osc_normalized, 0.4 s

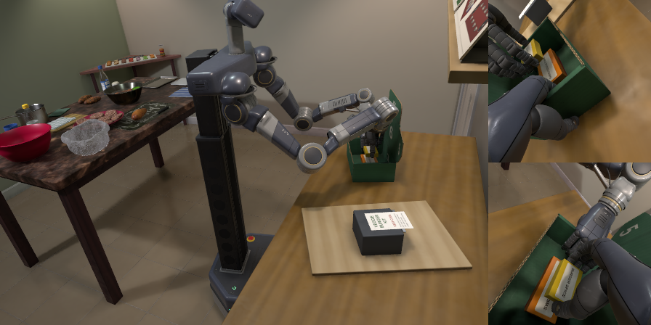R 535 -16 91, 0 0 -100, -10 99 0, 62, tips 15 5 124, 21 83 125, 4 83 125, -12 82 122, -27 80 109. L 523 113 17, 5 -4 -100, -3 100 -4, 6, tips 16 -41 124, 21 -62 125, 4 -61 125, -13 -62 121, -28 -63 109. Base. Camera 417 -1291 752, -27 83 -48, 96 24 -11

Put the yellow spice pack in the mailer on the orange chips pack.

[0.002, -0.004, -0.196, 0.000, 0.000, 0.000, 0.01, 0.000, 0.000, 0.000, 0.000, 0.000, 0.000, 0.000, 0.000, 0.000, 0.000, 0.000, 0.000, 0.000, 0.000, 0.000, 0.000, 0.000, 0.000, 0.000, 0.000, 0.000, 1.00, 0.000, 0.000, 0.000, 0.000, 0.000, 0.000, 0.000, 0.000, 0.000, 0.000, 0.000, 0.000, 0.000, 0.000, 0.000, 0.000, 0.000, 0.000]
